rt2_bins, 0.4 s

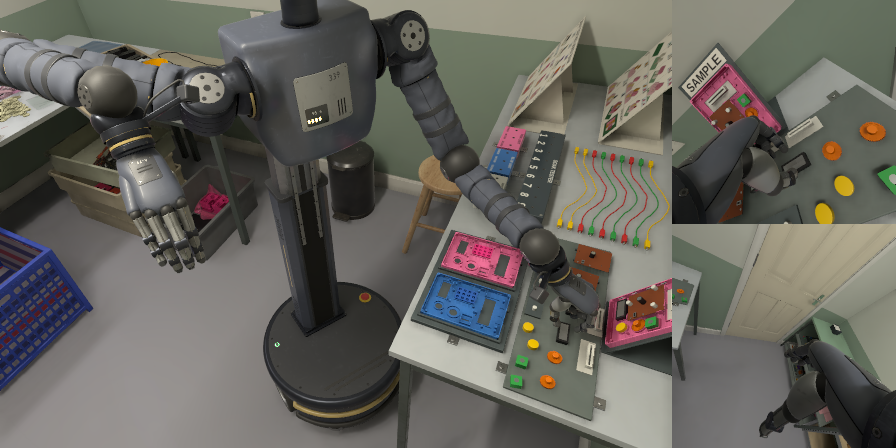R 330 -370 1266, 0 0 -100, 100 0 0, 96, tips 15 -12 123, 21 106 124, 4 106 125, -13 107 122, -28 104 102. L 622 283 852, -1 0 -100, -83 -56 1, 15, tips 15 -25 124, 15 -67 125, 7 -44 74, -10 -40 66, -22 -39 59. Base. Camera 900 -399 1740, -65 33 -68, 51 86 -7

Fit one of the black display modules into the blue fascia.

0 128 128 128 128 128 128 0 128 128 128 128 128 128 128 128 128 128 128 128 128 128 128 128 128 128 128 128 128 207 127 129 128 128 126 128 128 128 128 128 128 128 128 128 128 128 128 128
